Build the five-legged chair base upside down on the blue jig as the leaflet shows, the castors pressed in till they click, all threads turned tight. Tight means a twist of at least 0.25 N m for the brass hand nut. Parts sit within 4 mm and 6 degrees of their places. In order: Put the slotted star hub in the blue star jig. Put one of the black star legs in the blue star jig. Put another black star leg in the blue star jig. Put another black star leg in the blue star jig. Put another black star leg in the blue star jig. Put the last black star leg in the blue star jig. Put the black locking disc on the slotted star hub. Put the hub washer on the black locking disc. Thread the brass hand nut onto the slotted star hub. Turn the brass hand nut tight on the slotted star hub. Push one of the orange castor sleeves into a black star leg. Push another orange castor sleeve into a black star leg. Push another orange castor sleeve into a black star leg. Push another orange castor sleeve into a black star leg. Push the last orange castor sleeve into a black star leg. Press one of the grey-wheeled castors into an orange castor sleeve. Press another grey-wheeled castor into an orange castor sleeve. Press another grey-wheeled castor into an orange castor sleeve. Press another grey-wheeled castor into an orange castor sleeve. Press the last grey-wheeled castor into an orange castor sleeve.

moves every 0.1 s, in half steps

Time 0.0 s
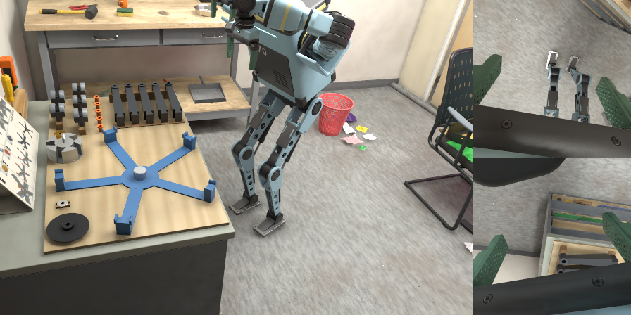C535 R497652709500600499565499424110e446613765 L516653603499600500435500576110e590613592

hold
B501501500
B502503500
B505505500
B507508499
B510511499
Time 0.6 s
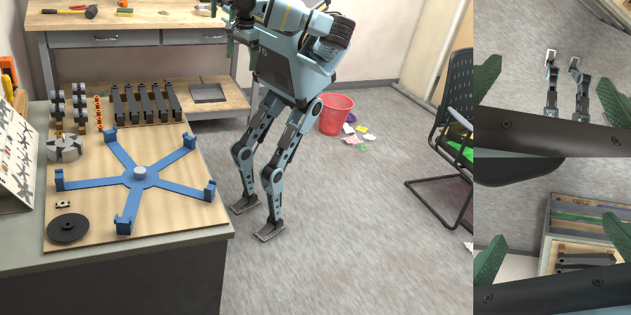C535 R497652706500600499565499424110e445613762 L516652601499600500435500576110e590613589

B512514499
B514516499
B516519499
B519521499
B521523499
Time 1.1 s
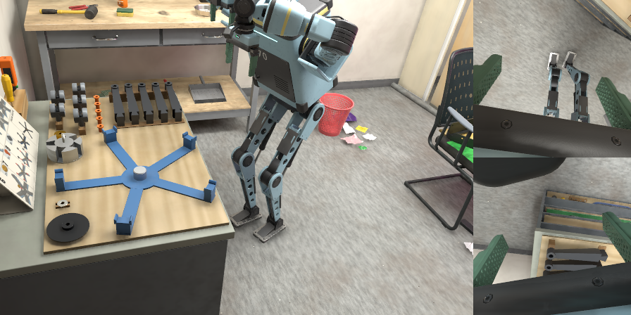C535 R496652694500600499565499424110e445613750 L515652588499600500435500576110e589613576

B522525499
B524527499
B525529498
B527531498
B529533498
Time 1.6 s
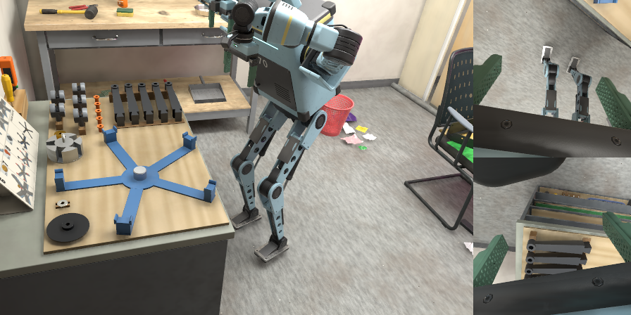C535 R496652674500600499564499423110e445613730 L514652568499600500436500576110e588613556

B530534498
B531536498
B532537498
B533537498
B534538498
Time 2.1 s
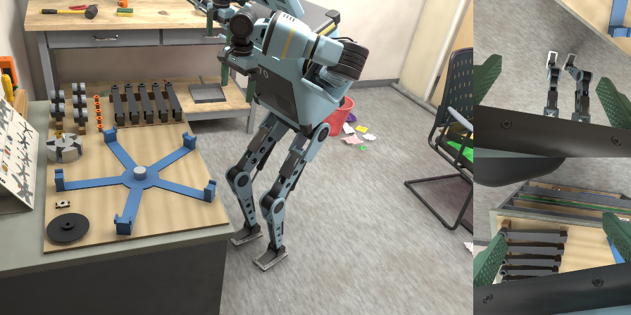C535 R495652648500600499564499423110e445613705 L512653542499600500436500577110e586613529

B534539498
B534539498
B535539498
B535539498
B534539498
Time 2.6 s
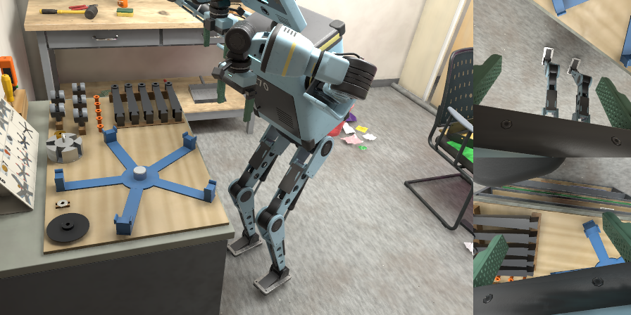C535 R494652620500600499563499423110e444613677 L510652514499600500437500577110e584613500

B533539498
B534538498
B533537498
B532536498
B531536498
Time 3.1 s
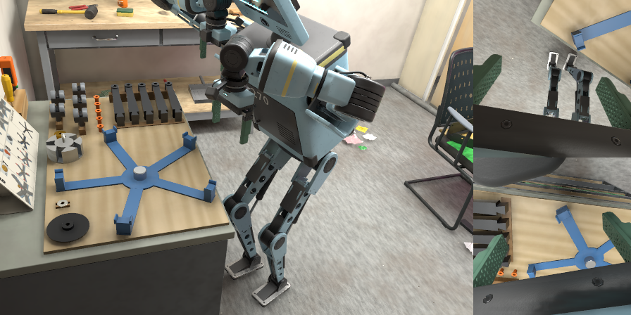C535 R492652592500600499563499422110e443613650 L508653486500600500437500578110e582613472

B530534498
B529533498
B527531499
B525529499
B524527498
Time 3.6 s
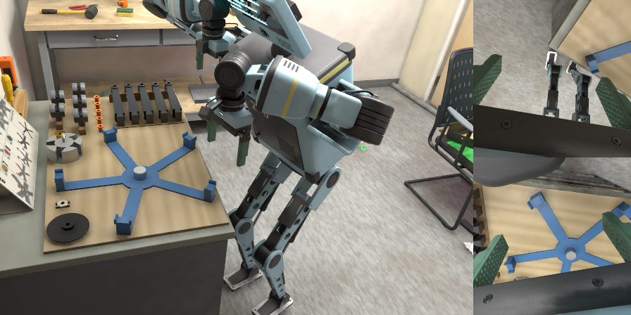C535 R491652569500600499562499422110e442613627 L506653463500600500438500578110e580613449

B522525498
B521523499
B518521499
B516518499
B514516499
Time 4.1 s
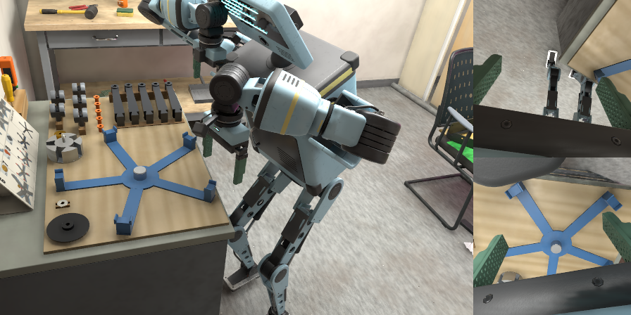C535 R490652553500600499562499421110e441613612 L504653447499600500438500579110e578613432

B512513499
B509511499
B507508500
B505506500
hold
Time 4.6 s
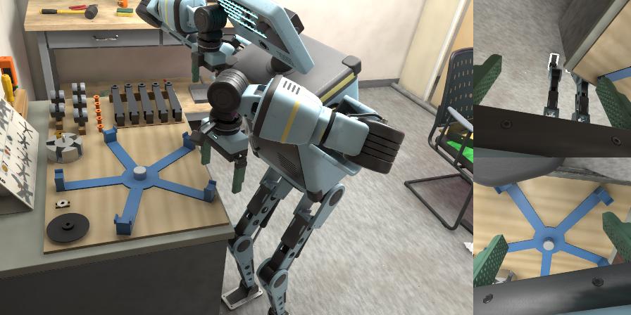C535 R489652546500600499562499421110e441613605 L504653440499600500438500579110e577613425

hold
hold
R475510504500506500460 L513502499
R444520503500512500460 L528506495
R420532503500516500460 L545510492
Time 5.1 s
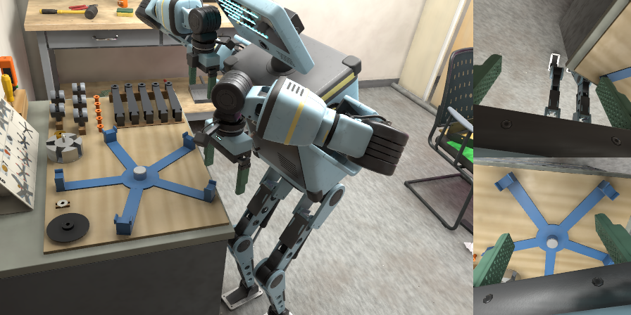C535 R484654547501600499558499419087e440616608 L507653440499600500438500579110e580614424

R399540505500520500460e487552550 L557512491
R389542508500524500462e493550556 L562512492
R384544509502524501500 L562514492
R382546508500524503500 L563514490
R383544506499526502500 L561514489
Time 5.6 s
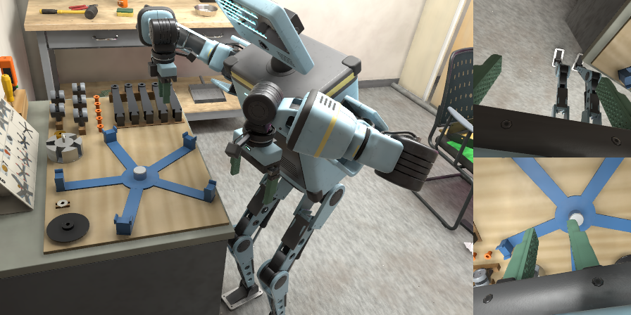C535 R454666548501600499539499408035e437631621 L523657437499600500438500579110e596620421

R385544507500526500500 L561512489
R382544508502524501500 L562512492e559524500
R382544508500524503500 L562514492e558528501
R383544506500524503500 L562514492e553544498
R383546506500524503500 L563514490e550546501
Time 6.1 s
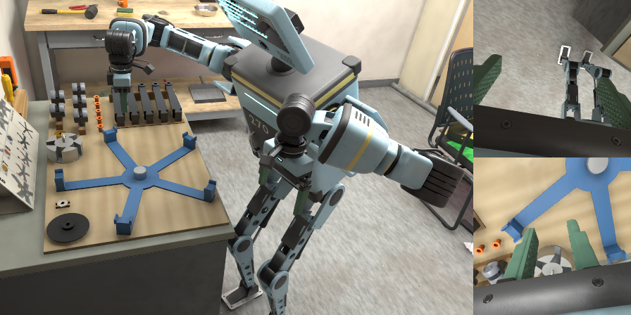C535 R422678550501600500517499401035e436639624 L540661435499600500438500579110e612629420

R383544503500524503500 L561514489
R383544506499524502500e490510473 L560514491
R383544506499524502500e488506462 L562512492
R382544505500526503500 L563512490
R387544504500524503500 L559514490
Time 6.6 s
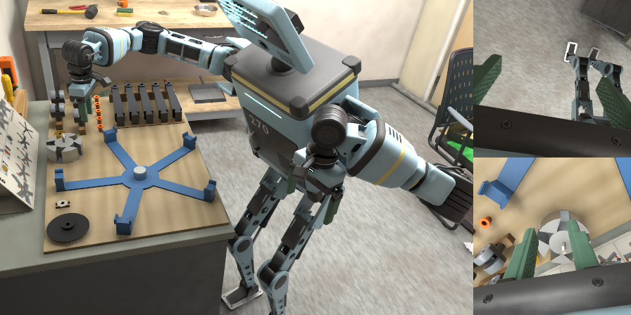C535 R390690552501600500493500400035e433643615 L557664432499600500438500579110e627641423

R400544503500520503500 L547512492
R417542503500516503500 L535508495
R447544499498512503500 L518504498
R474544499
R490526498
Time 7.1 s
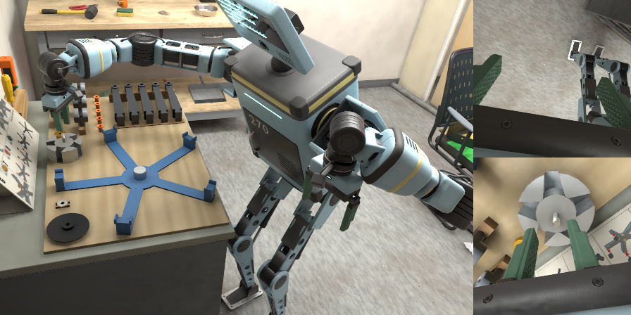C535 R372702553501600499480499402035e430648603 L565666431499600500438500579110e634646426

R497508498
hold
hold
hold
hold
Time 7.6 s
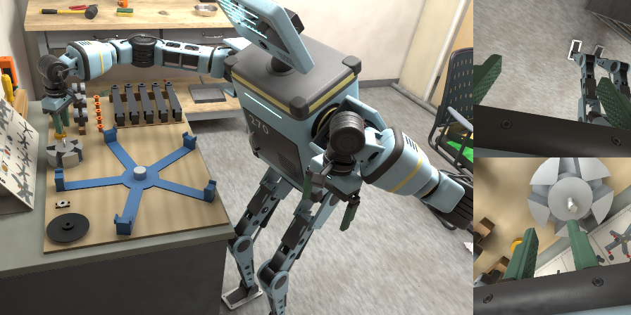C535 R371703553500600499480499402035e430649603 L565666431499600500438500579110e634646426

hold
hold
hold
R507492476
R513486453
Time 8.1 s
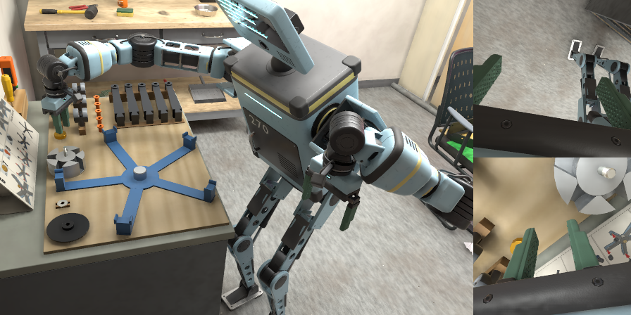C535 R372703551500600499480499402035e430649602 L565666431500600500438500579110e633646426

R513492453
R509504470499502502500
R503508485
R501504496500500500500
hold
